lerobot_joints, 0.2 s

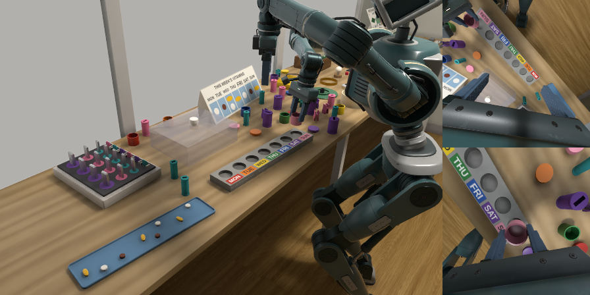R joints 93 32 -94 133 -99 83 65, 315 -58 99, 14 9 -99, 60 -80 1, 43. L joints 132 35 -106 93 -56 98 -124, 433 157 326, 0 0 -100, 0 100 0, 110. Torso joints 314. Base. Camera 391 1237 685, 14 -86 -50, -99 -17 0
{"right_j1.pos": 93.2, "right_j2.pos": 31.8, "right_j3.pos": -94.1, "right_j4.pos": 133.1, "right_j5.pos": -98.8, "right_j6.pos": 82.9, "right_j7.pos": 64.7, "right_grip.pos": 39, "left_j1.pos": 131.8, "left_j2.pos": 34.8, "left_j3.pos": -105.7, "left_j4.pos": 92.7, "left_j5.pos": -56.0, "left_j6.pos": 98.0, "left_j7.pos": -124.4, "left_grip.pos": 100, "t1.pos": 313.6, "forward.pos": 0.0, "left.pos": 0.0, "turn_left.pos": 0.0}

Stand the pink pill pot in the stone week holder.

{"right_j1.pos": 92.0, "right_j2.pos": 31.2, "right_j3.pos": -95.1, "right_j4.pos": 132.8, "right_j5.pos": -100.8, "right_j6.pos": 82.3, "right_j7.pos": 65.4, "right_grip.pos": 29, "left_j1.pos": 131.8, "left_j2.pos": 34.9, "left_j3.pos": -105.7, "left_j4.pos": 92.8, "left_j5.pos": -56.0, "left_j6.pos": 97.9, "left_j7.pos": -124.5, "left_grip.pos": 100, "t1.pos": 313.7, "forward.pos": -0.2, "left.pos": 0.0, "turn_left.pos": 0.0}
